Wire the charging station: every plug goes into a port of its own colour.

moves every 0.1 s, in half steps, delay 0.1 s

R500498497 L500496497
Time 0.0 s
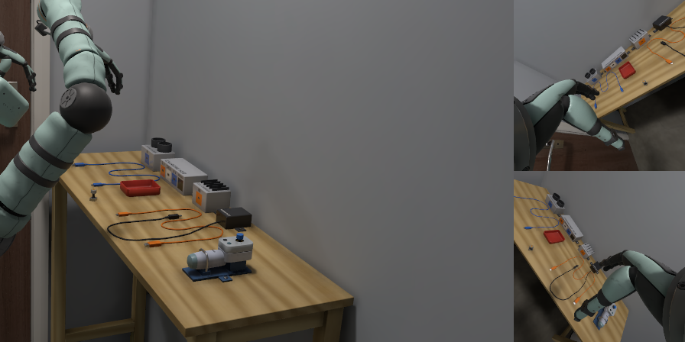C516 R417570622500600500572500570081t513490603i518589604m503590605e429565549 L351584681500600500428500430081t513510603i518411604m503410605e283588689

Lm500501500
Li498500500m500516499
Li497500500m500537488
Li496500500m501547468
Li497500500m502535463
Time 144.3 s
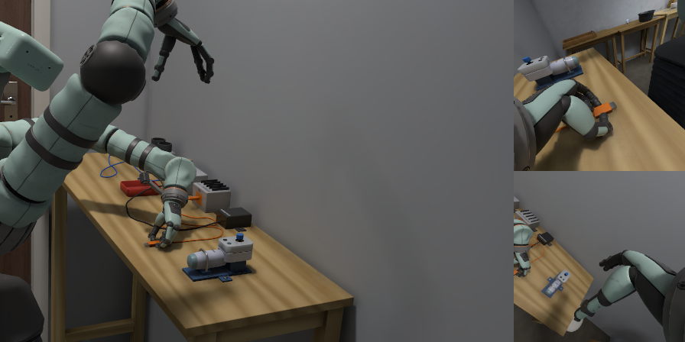C516 R469550571500600500587500549081t513490603i518589604m503590605e452539492 L455658616457586473447500585006t515475590i515449592m505464562e394603665

Lt501489495i502510494
hold
Lt501488495i502512494m500500497
hold
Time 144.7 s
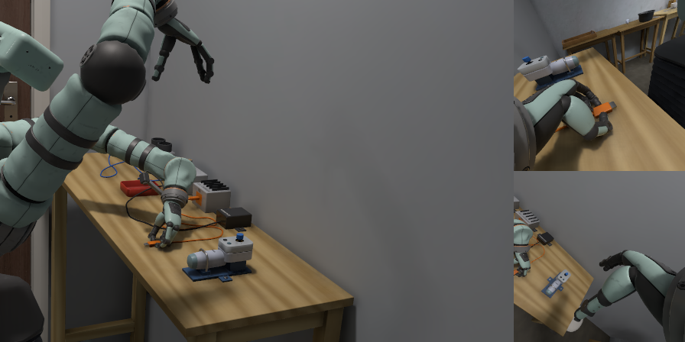C516 R469550571500600500587500549081t513490603i518589604m503590605e452539492 L455658616457586473447500585006t516474590i516449591m505463559e394603665

Lm500500497
hold
Lm500500498
L497496500
L497490500m500500498
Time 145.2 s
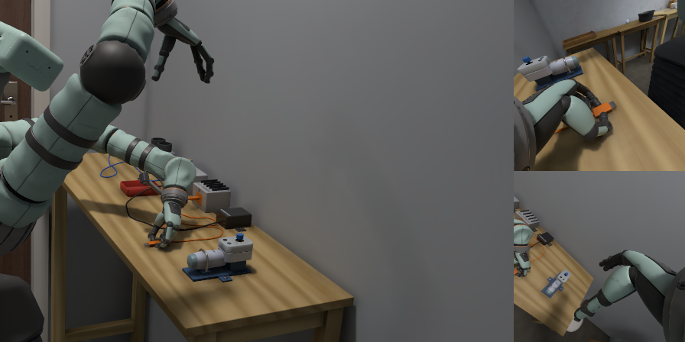C516 R469550571500600500587500549081t513490603i518589604m503590605e452539492 L455658616457586473447500585006t516474590i515449591m505463555e394603665

L498476503502502497500t500490495i502510495
L499462512505506494500t499494497i501506497m500499498
L498452530511516485500t499495498i501505498
L497450549516526477500
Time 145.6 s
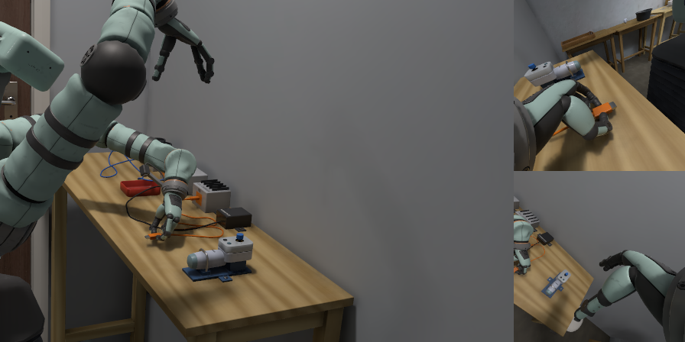C516 R469550571500600500587500549081t513490603i518589604m503590605e452539492 L455653618459588476448500586006t515474590i515449592m505463553e393600666

L497452569524538470500i501506497
L497456586529548464500t500493497i501507496
L492462593532556462500t501492497i502508496
L490468596536560464500t501491496i502510495
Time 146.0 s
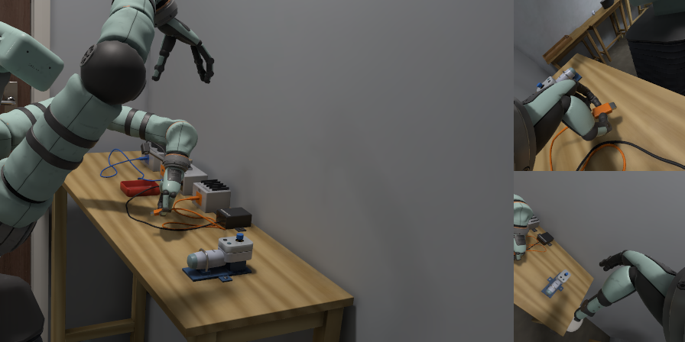C516 R469550571500600500587500549081t513490603i518589604m503590605e452539492 L455643637481598504478492597006t514474590i515449592m505462553e390591667

L485472600536564467500t501489495i502511494
L482476600538568471500t502488494i502512493
L478482602539572476500
L475484603538574481500
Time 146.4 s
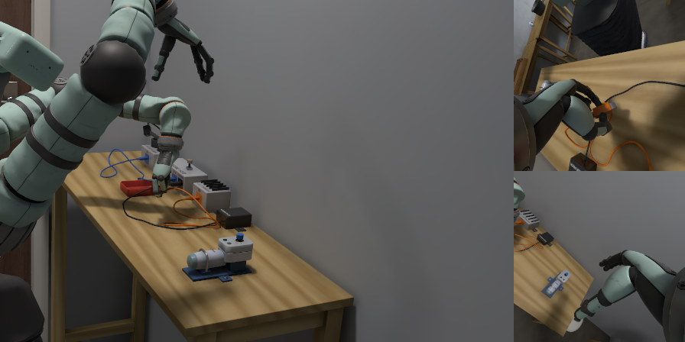C516 R469550571500600500587500549081t513490603i518589604m503590605e452539492 L453637660515594532522465591006t515474590i517449592m505462553e383583668

L471488602539578486500
L468492603543578492500
L465496603541578498500
L462498601541580505500
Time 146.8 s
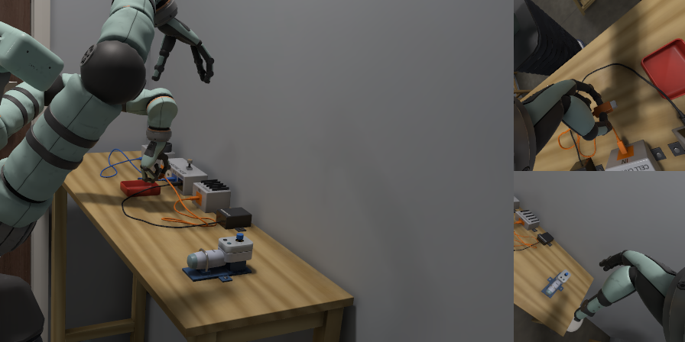C516 R469550571500600500587500549081t513490603i518589604m503590605e452539492 L448635684546580540561439551006t515474590i519450592m505462553e374579670

L460502600542578510500e459492505
L457506600544576514500e462494505
L456510599544576522500
L455514596542574528500
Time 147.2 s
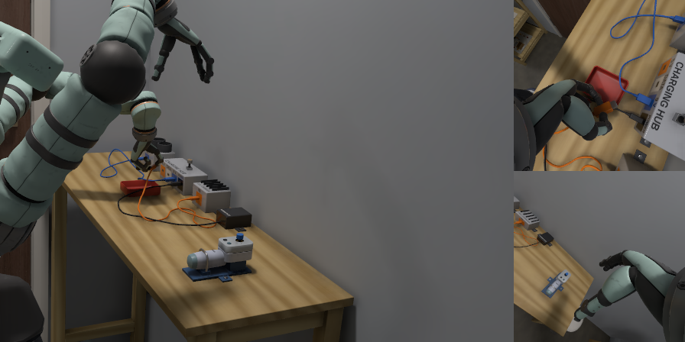C516 R469550571500600500587500549081t513490603i518589604m503590605e452539492 L441636703560573532578438496006t515474590i519450592m505462553e363577672

L455516593543570533500
L454520590543566536500
L459528584539560538500t502488495
L463532575535552537500
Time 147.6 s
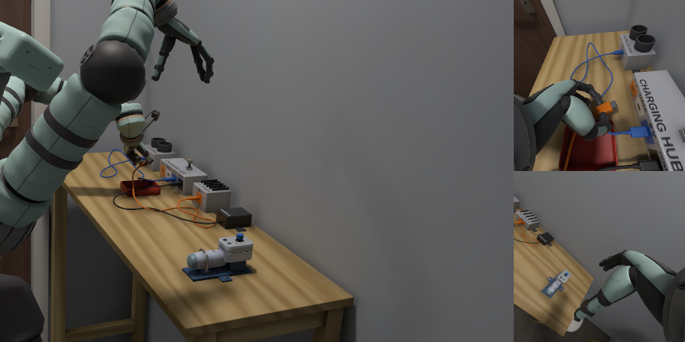C516 R469550571500600500587500549081t513490603i518589604m503590605e452539492 L430642727555580523569472434006t515474590i519450592m505462553e356580673

L475532558528540530500
L488526541520526520500
L496518522512514511500
L501508508
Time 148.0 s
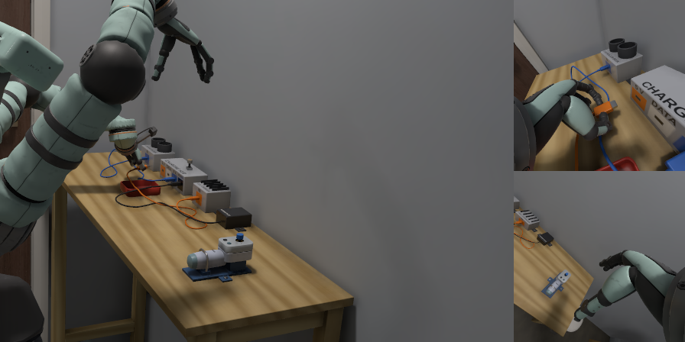C516 R469550571500600500587500549081t513490603i518589604m503590605e452539492 L425649739544586525552498415005t516474590i519450592m505462553e356584675

L502502501502500501500t503492497i498509495
Lt502495498i497505497
hold
L500496497t500495498
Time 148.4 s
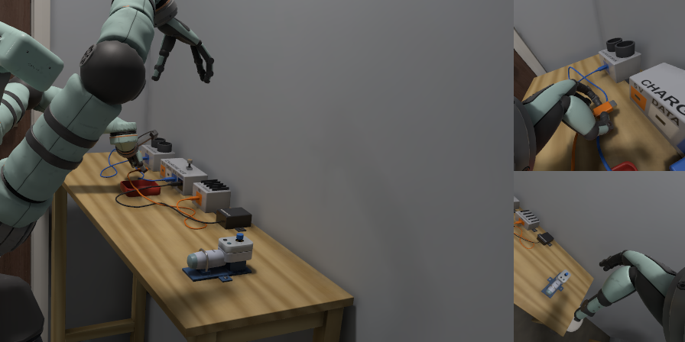C516 R469550571500600500587500549081t513490603i518589604m503590605e452539492 L426650740543586525551500414006t517475591i517449592m505462553e358585675

hold
L500496497
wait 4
L501494496
hold
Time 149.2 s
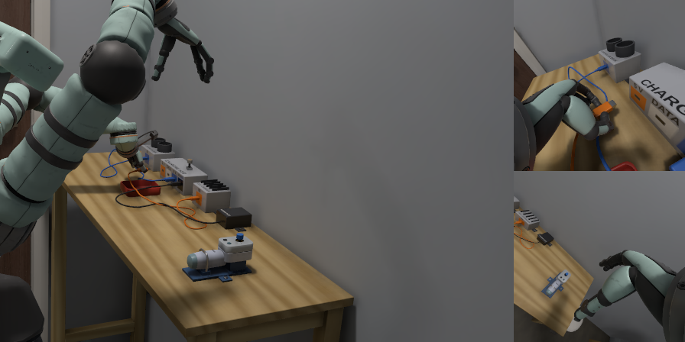C516 R469550571500600500587500549081t513490603i518589604m503590605e452539492 L426650740543586525551500414006t517475591i515450591m505462553e358585675

hold
hold
L509498501502506501500t499492497i501507497
L517500507502512501500t499492496i501507496
L526500512503516500500t500490496i502509496
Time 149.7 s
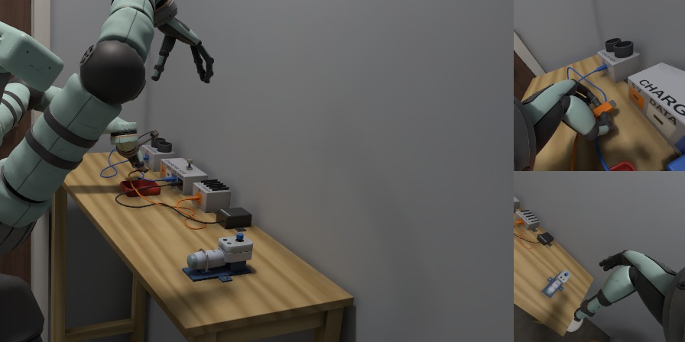C516 R469550571500600500587500549081t513490603i518589604m503590605e452539492 L426650740544586525551500414006t517475591i515450591m505462553e359585675

L529502514503516500500t500490496
L523500509502512501500t500489495i502510495
L512496504
L507494500t500490496i501509495
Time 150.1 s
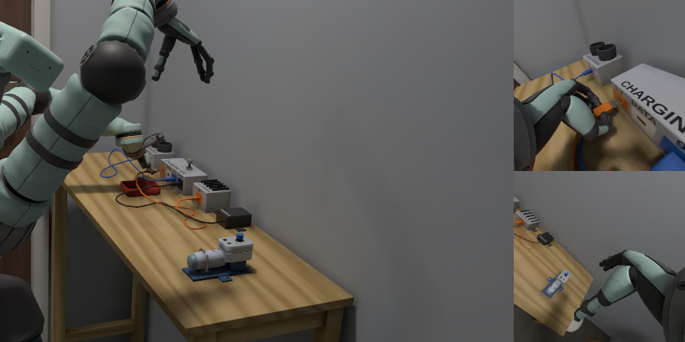C516 R469550571500600500587500549081t513490603i518589604m503590605e452539492 L433651743545587521540501408006t517474591i516449592m505462553e363587675

L503494500
hold
hold
hold
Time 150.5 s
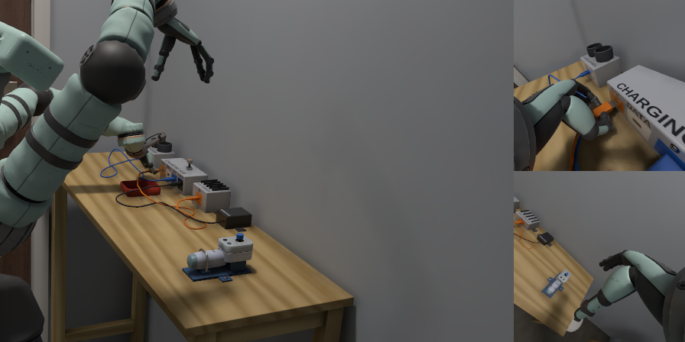C516 R469550571500600500587500549081t513490603i518589604m503590605e452539492 L434651744546586521540501408006t517474591i515450592m505462553e364588675

L500496500
L499496502
L502496501
L504494501
hold
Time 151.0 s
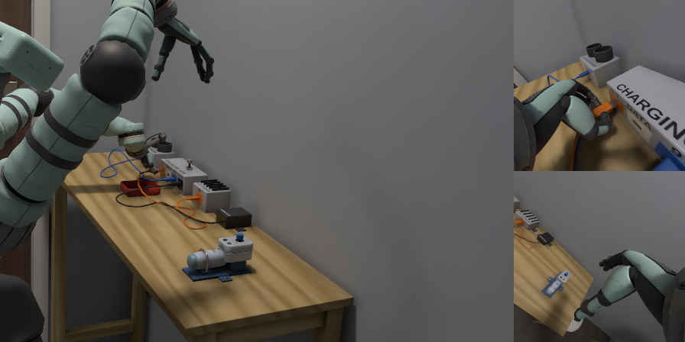C516 R469550571500600500587500549081t513490603i518589604m503590605e452539492 L435651744546586521540501408006t517474591i515450592m505462553e365588675

L502494497
L501496498
L502498501
L503498500
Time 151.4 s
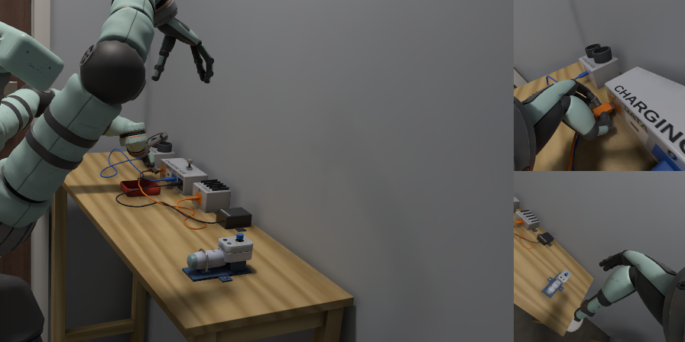C516 R469550571500600500587500549081t513490603i518589604m503590605e452539492 L435651745546586521540501408006t517475591i515450592m505462553e365588675

L502496497t500488494i502511494
L504494498t500486493i502513493
L503494500t500485492i503514492
L504496498t501483491i501516490
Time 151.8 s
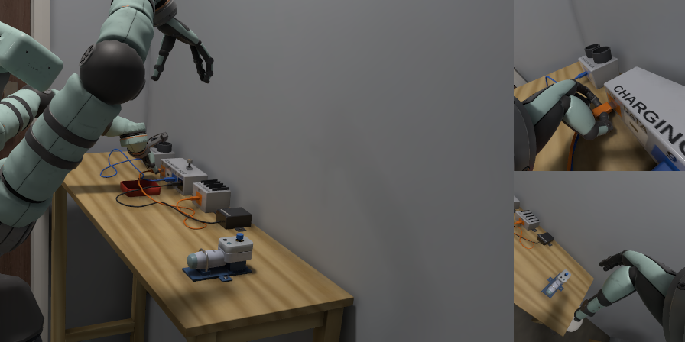C516 R469550571500600500587500549081t513490603i518589604m503590605e452539493 L436651745546586521540502408006t516474591i517449592m505462553e366589675

Lt503482490i499518487
L502496497
Lt505481490
hold
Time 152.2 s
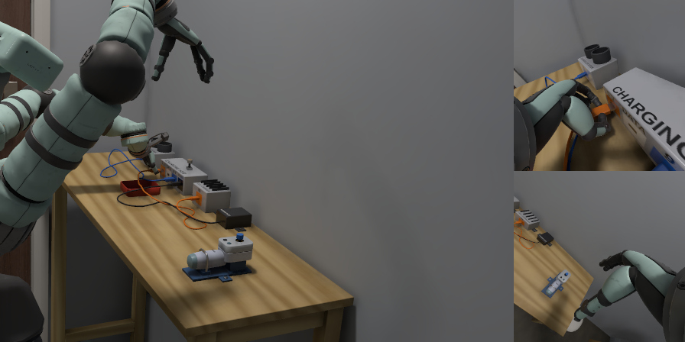C516 R469550571500600500587500549081t513490603i518589604m503590605e452539492 L436651745546586521540502408006t513474590i515449592m505462553e367589675

hold
L501496498504500501500t506478487i505521485
L503496500508500503500t506475484i505523482
L504496498506500505500i506523481
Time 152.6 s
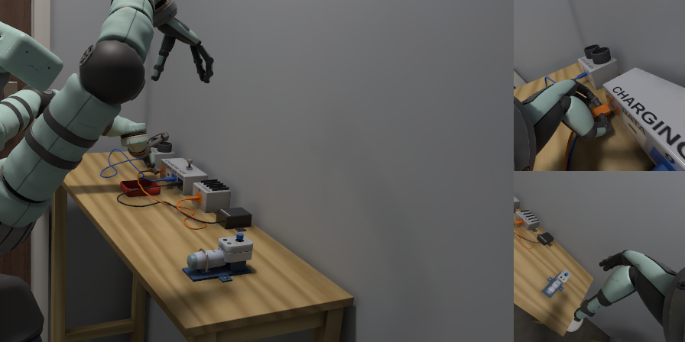C516 R469550571500600500587500549081t513490603i518589604m503590605e452539493 L436651745546586522539503408006t513474591i515449592m505462553e367589675

L505496496502500501500t506475483
L505496496491500496500
L505498496486502492500
L507498497490502493500
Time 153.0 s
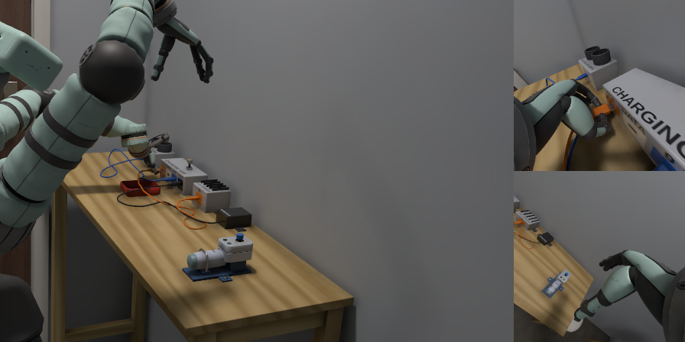C516 R469550571500600500587500549081t513490603i518589604m503590605e452539493 L436651745545586522540502408006t513474590i515449592m505462553e367589675

L506498499497500498500
L507496500503500502500
L508496499506500505500
L507496497505500504500
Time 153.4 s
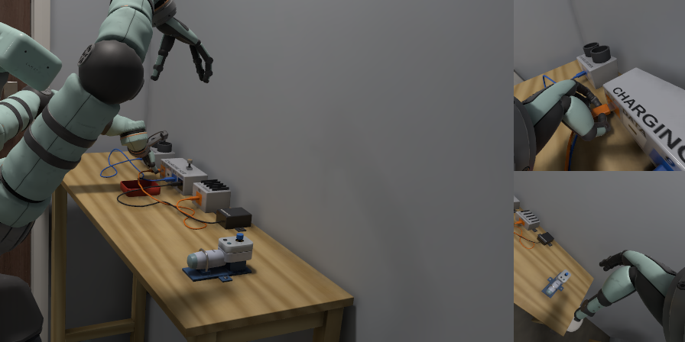C516 R469550571500600500587500549081t513490603i518589604m503590605e452539493 L436651746547586519539499408005t512474591i515449592m505462553e367590675

hold
hold
L507496497506500502500
L508496499509500504500
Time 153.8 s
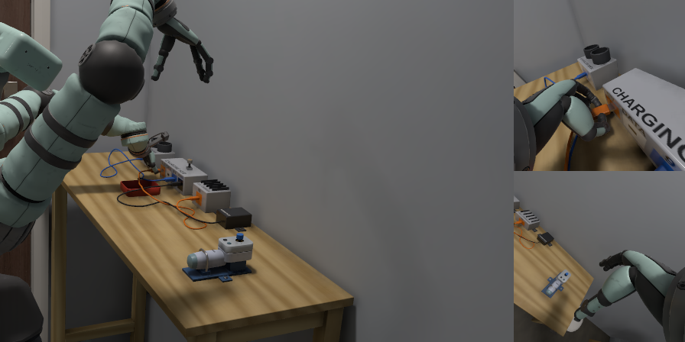C516 R469550571500600500587500549081t513490603i518589604m503590605e452539493 L436651746546586521539501408005t512474590i515449592m505462553e367589675

hold
L508496496
L510496497492500497500t508475484
L510498497486500492500
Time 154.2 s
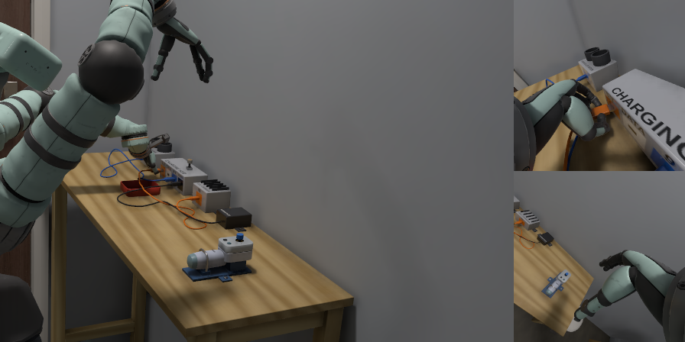C516 R469550571500600500587500549081t513490603i518589604m503590605e452539493 L436651746544586524539506408005t512473590i515449593m505462553e368589675

L510498497490502493500
hold
L507496497503500502500
L510496497506500505500
